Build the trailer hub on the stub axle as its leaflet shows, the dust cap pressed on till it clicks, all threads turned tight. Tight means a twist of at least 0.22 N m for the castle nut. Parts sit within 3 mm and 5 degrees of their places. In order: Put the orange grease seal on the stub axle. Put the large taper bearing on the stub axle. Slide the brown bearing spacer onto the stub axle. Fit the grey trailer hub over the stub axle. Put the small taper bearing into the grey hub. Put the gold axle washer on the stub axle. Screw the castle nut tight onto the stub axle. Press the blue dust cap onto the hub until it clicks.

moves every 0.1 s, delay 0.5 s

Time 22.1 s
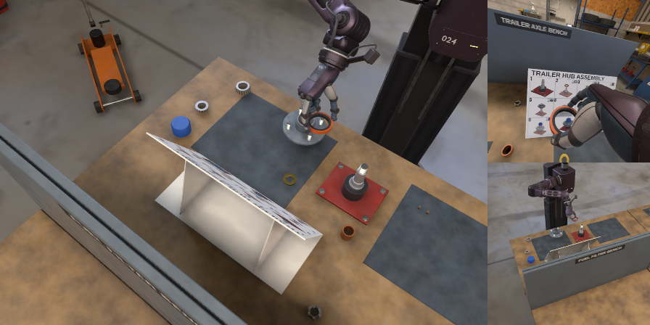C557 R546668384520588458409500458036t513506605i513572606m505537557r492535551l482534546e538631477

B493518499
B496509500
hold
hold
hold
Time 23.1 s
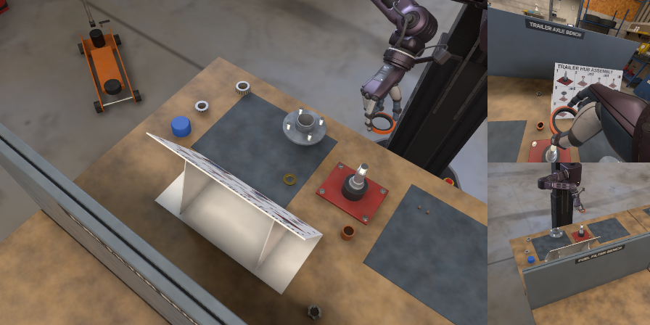C557 R575668384520588458409500458036t513506605i513572606m505537557r492535551l482534546e569631478

R501505500t499504500
R502513500
R501526499
R501538499
R501546498
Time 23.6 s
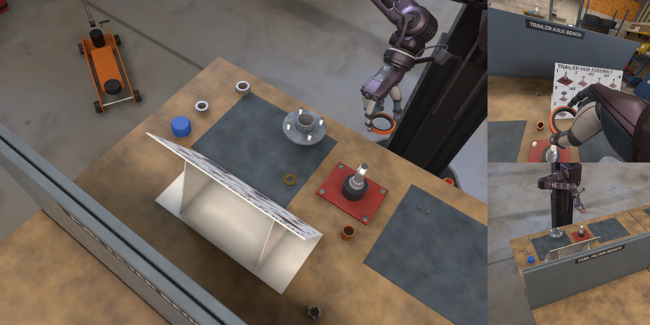C557 R576668384520589458409500458036t515506605i513572606m505537557r492535551l482534546e569631477

R501549498e498516493
R501549498500499500500e499515491
R501547498e499514492
R501538499
R501526500
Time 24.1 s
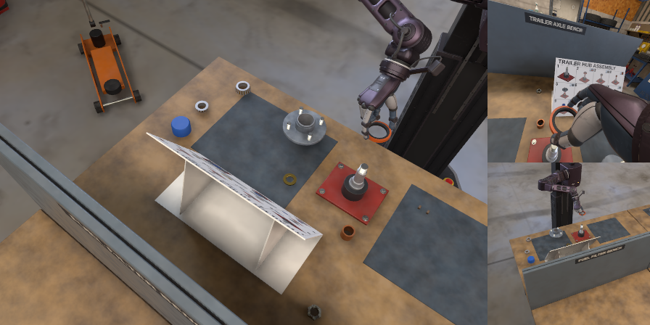C557 R576677383520589458409500458036t514506605i513572606m505537557r492535551l482534546e568634477

R501513500
hold
R501500500
hold
hold
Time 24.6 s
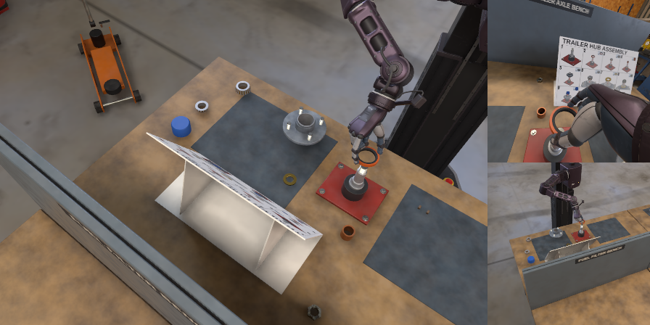C557 R575699382520589458410500457036t514506605i513572606m505537557r492535551l482534546e568641472

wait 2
R504503500502500502500
R507508499503500503500
R507512499503500503500
R504514499
R502517500501500501500
R501521500
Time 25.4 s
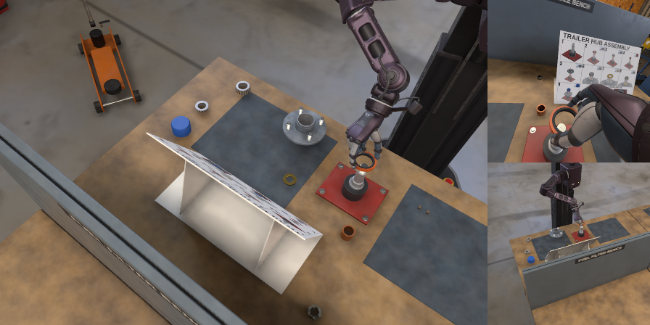C557 R575703382520589458410500457036t514506605i513572606m505537557r492535551l482534546e567643472

R501524500
R501525500
R502526500e501510494
R501526500e502510492
R501524501
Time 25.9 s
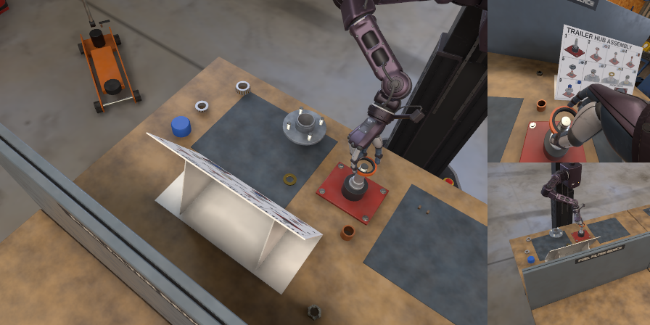C557 R577709382517591461410499457036t514506605i513572606m505537557r492535551l482534546e568645468

R502523501
R502519499
R501514499
hold
R502502500
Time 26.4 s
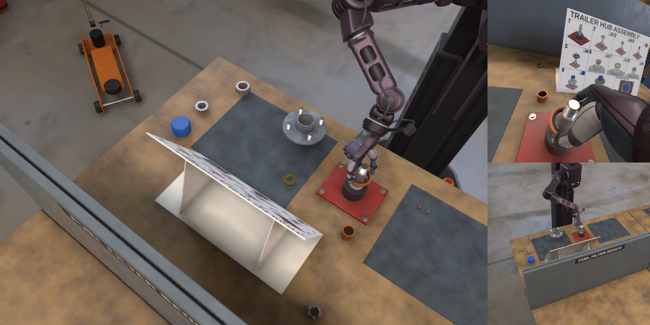C557 R577721382517591461410499457036t514506605i513572606m505537555r492535551l482534546e569650464

hold
hold
hold
hold
Rt499504500
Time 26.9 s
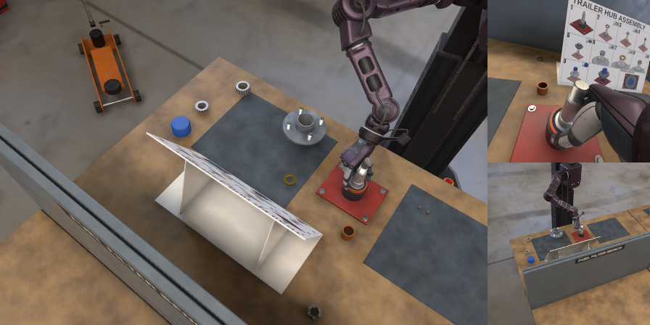C557 R577729382517591461410499457036t514506605i513572606m505537556r492535551l482534546e569655462

hold
hold
Rt499502500i500498500
Rt501500500i500499500
Rt500498500i500502500
Rt500496500i500504500
Rt500496500i500504500
Ri500503500
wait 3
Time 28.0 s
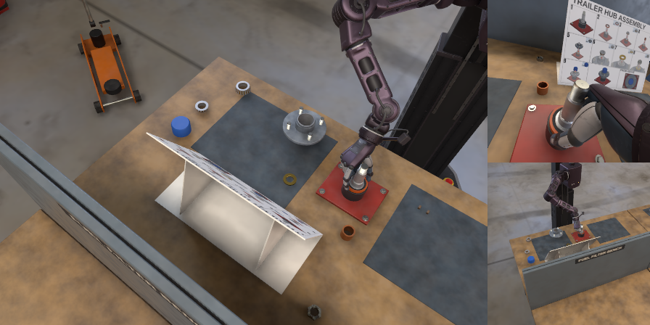C557 R577729382517591461410499457039t515504605i513574606m505537556r492535551l482534546e569655462

hold
R501490499
R501478499
R501459499e496477510
R501448501e497471515
R495446510m500500499
R487455521501501500500t499500500i500501500m500500502r500500501l500500501
R478473534500507500500t499499500m500500504r500499502l500499502
R473490542500513500500t499499500i500501500m500500505r500499503l500499502
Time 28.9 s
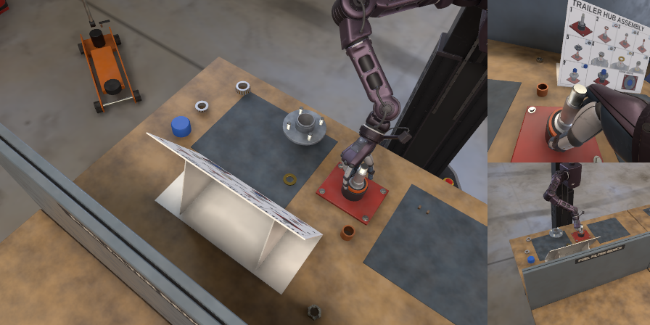C557 R577726382517591461410499457043t515501605i513577606m505537557r492535551l482534546e569653463

R469503548500517500500t499499500l500499502
R468508549499517500500i500501500m500500502l500499502
R467512551499517500500t499500500r500500502l500500501
R467513551500516500500l500500501
R467513551500515500500l500500501
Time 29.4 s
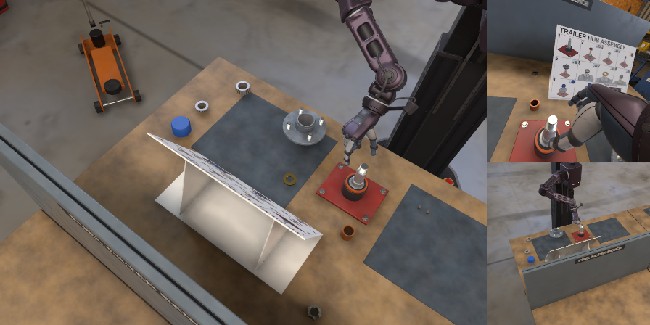C557 R572705389516591461408499460044t514501605i513578606m505537558r492535552l482534547e567644476

R467513550500515500500
R467513550500515500500
R467513550500515500500
R466513551500515500500
R467513549500515500500
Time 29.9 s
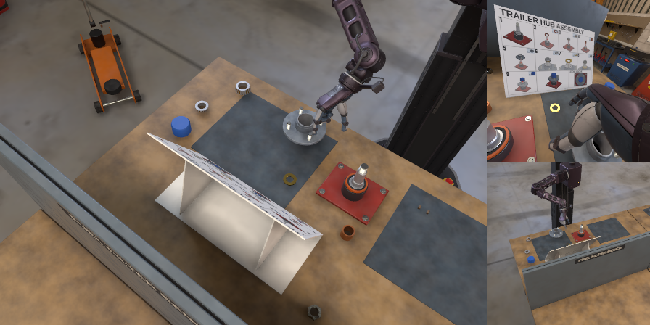C557 R556709412505590457401499486045t513500605i513579606m505537562r492534555l482533549e568649499

R467513549500515500500
R467513549500515500500e512506519
R467513549500515500500
R467513549500514500500
R467513550500515501500
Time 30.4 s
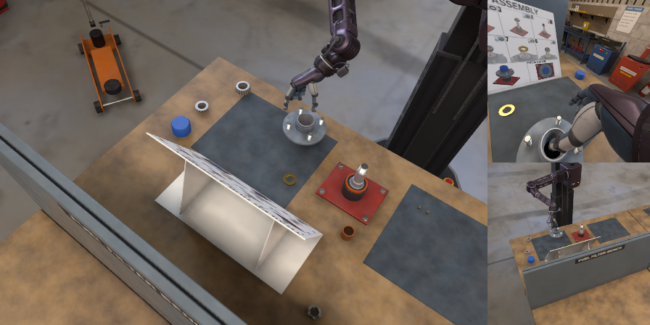C557 R539715437495590456401500511045t513500605i513579606m505537562r492534556l482532550e575653516

R467512550500515501500
R469511546500514501500
R471511543500513500500
R478508532500510500500
R487504519500506500500
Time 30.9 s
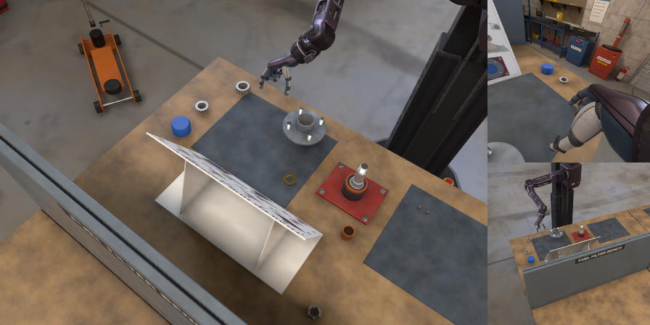C557 R522722461485590458406500535045t513500605i513579606m505537562r492534556l482532550e580654525

R495501507
hold
hold
hold
hold
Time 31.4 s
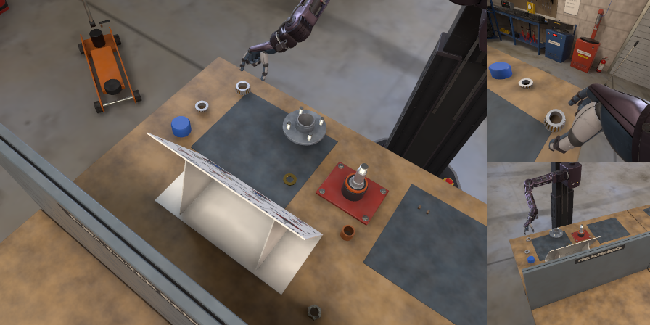C557 R507727483476589462416501554045t513500605i513579606m505537562r492534556l482532550e581654526

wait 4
R500500499
hold
hold
hold
R498505496
R494511492t500508501i500492501r500500499
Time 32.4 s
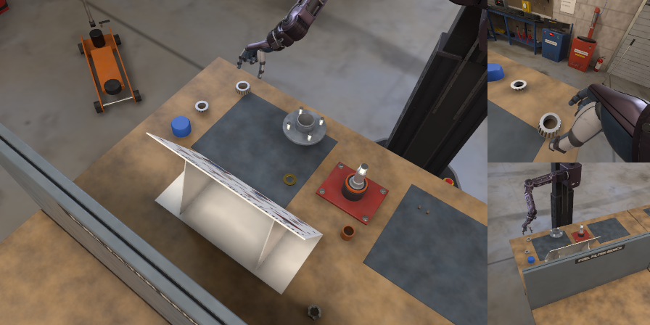C557 R506728485475589463417500556045t513500605i513579606m505537562r492534556l482532550e581654526

R490518489501501500500t499500500i499500500e482496470
R489520488t500511500i500489500m500500499l501501499e480496464
R491519489t501520498i501480498m500500497r500500497l501500498
R495516492t501527497i502473497l501500498
R498514496t500490499i500511499m500500502r500500501l500500501
R500514499t499481500i499522500m500500503
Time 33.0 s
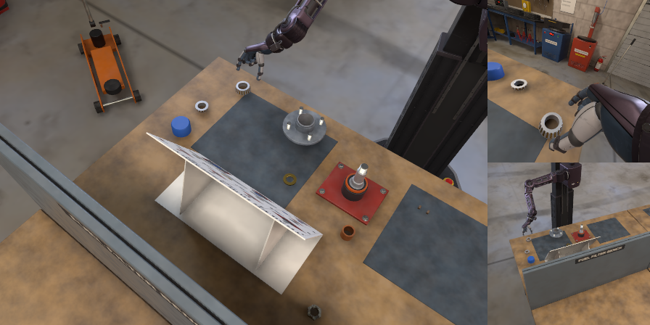C557 R504730484475589462417501556043t513501605i513577606m505537562r492534556l482532550e579654523

R499514500t497475500i499521500m500500502
Rt498487499i499516499m500500501
Rt499498499
Rt499500500
Rt498500500
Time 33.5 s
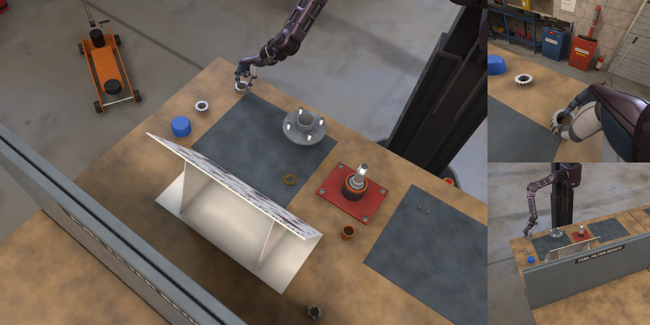C557 R501738480475589463418500557013t515521604i514556605m505537560r492534553l483533548e572654510

Ri500498500
R501496498t498500500i500497500
R501489499
R500478505500500501500
R500469517
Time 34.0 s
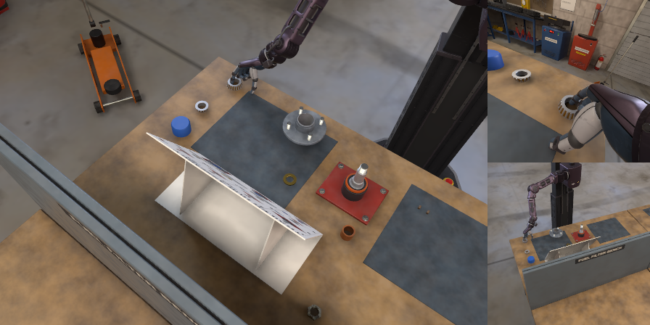C557 R500741480475590463418500557045t514501604i513581605m505537563r492534555l482533550e571654507

R500468523
R500475523t501500500e510489523
R500486515
R500495507
R500498500499500501500
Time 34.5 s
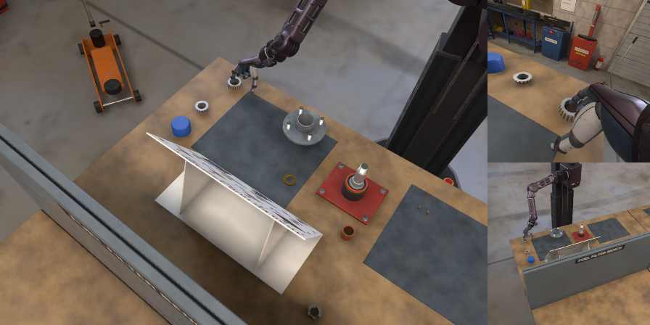C557 R500738480475590463418500557044t512501604i513578605m505537563r492534555l482533550e572654511

hold
hold
hold
R501500499
hold
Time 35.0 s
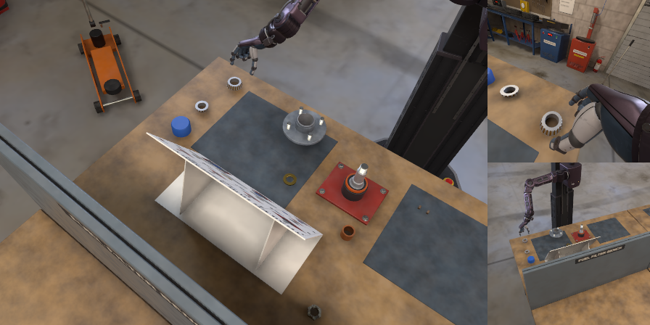C557 R500728489474589463418500557044t513501604i513578605m505537563r492534555l482533550e577650521

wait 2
R497505497
R493511494
R489518491
R488521490
R490520492
R493516494
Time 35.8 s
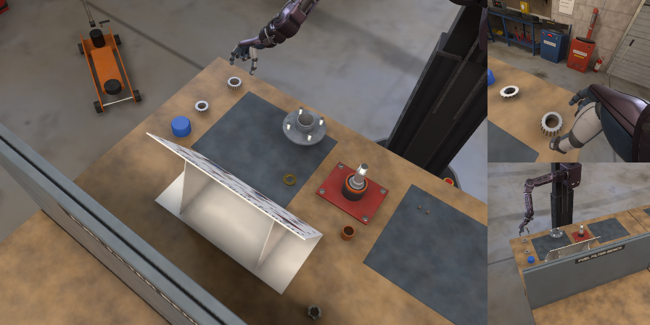C557 R500728489474589463418500557044t513501604i513578605m505537563r492534555l482533550e577650521

R497514497e496511482
R500513499
R501509500
hold
hold
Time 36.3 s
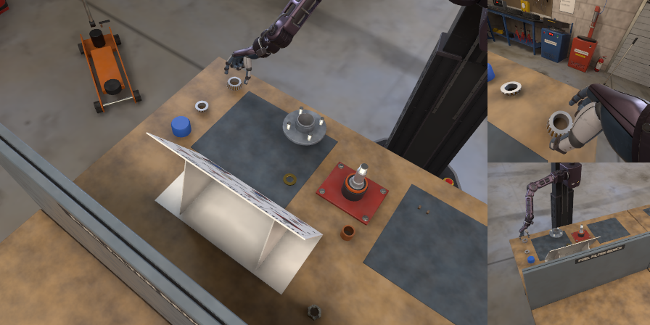C557 R494736486474589462418500557044t513501604i513578605m505537563r492534555l482533550e572653510

hold
hold
Rt500505500i500492500
hold
Rt500505500i500493500
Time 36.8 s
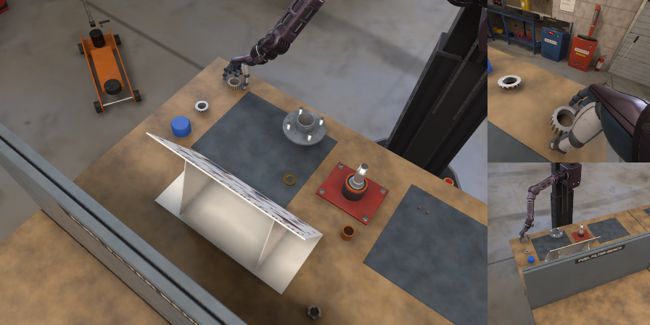C557 R493741485474589463418500557044t513501604i513578605m505537563r492534555l482533550e570657505

Rt500504500i500494500
R501499499500500499500t500504500i500494500
Rt500504500i500495500
Rt499500500i500500501
Rt500507500i501493500m500500499
Rt501514499i502485498m500500497r499500498l500500498
Rt502520498i502479496
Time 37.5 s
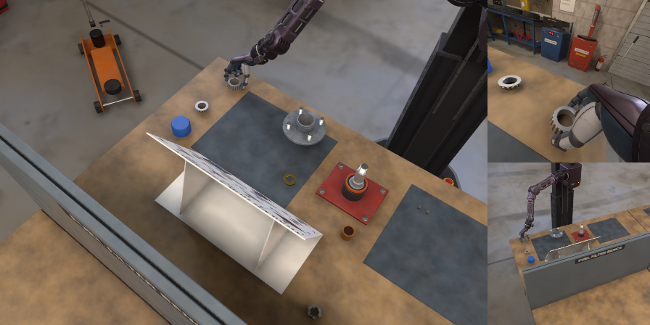C557 R493741485474589463418500557034t513506604i513569605m505537563r492534555l482533550e570657505

Rm500500497r500500497
Rt502521497i502479496m500500497l501500498
Rr500500498
Rm500500497r500500498l501501498
Rr500500498l500500498
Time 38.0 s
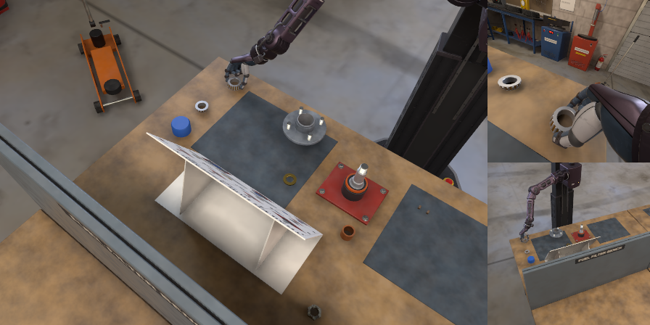C557 R493741485475589463418500557030t513509604i513566605m505537561r492534554l482533549e570656505

hold
R501498500m500500498r500500498l500500498
R502494500
R502484499
R502472498m500501498r500501498l500501499
R506460495e509485527
R511451488e511483530
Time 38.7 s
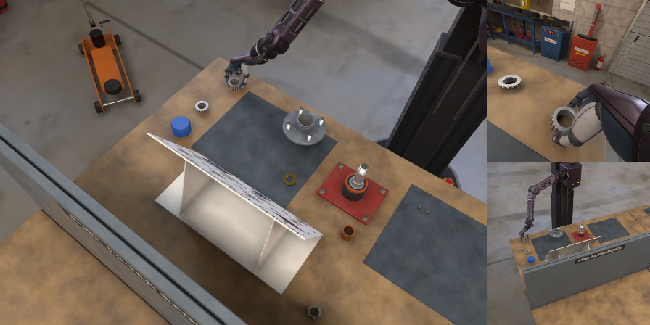C557 R493741485475589463418500557029t513509605i513566605m505537556r492534550l482533545e570656505

R518450479500497500500
R525455470500492500500r499501499l500501499
R530465463500487500500
R534474458500484500500
R536483454500483500500
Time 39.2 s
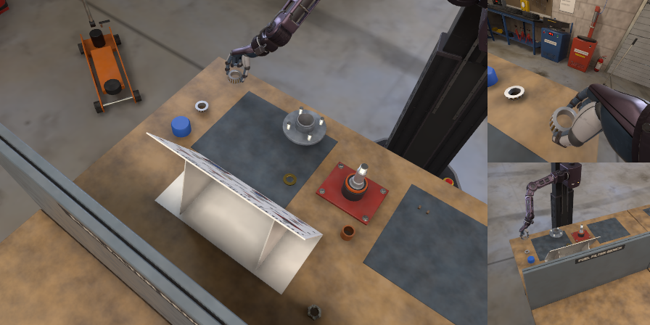C557 R494730484474589463418500557030t513509605i513565605m505538553r492535548l482534543e573653512

R538489452500484500500
R538494452499485500500
R538495452499486500500
R538496453500486500500
R539495452500485500500
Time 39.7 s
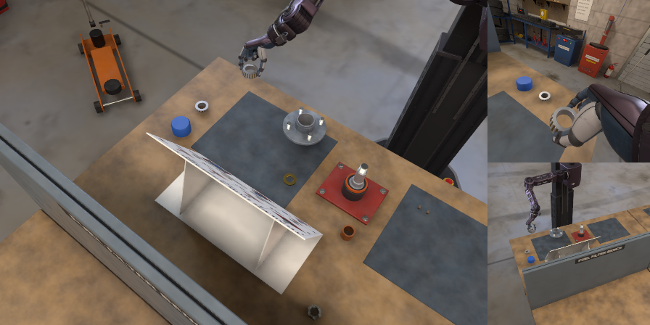C557 R507712468481589459409500543030t513509605i513565605m505538553r491536547l482535542e578647523

R538495452500485500500
R538495452500486499500
R539495452500486499500
R539495452500486500500
R538495453499486500500
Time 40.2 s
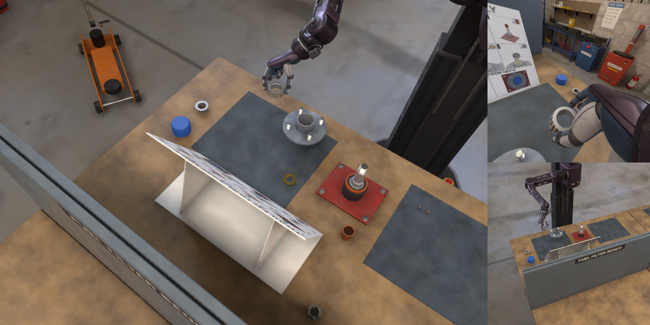C557 R526709445491589456402500520030t513509605i513565605m505538553r491536547l482535542e577647520

R538495453500486500500
R538495453500486500500
R538494452500486500500
R538495452499486500500
R538494453499486499500
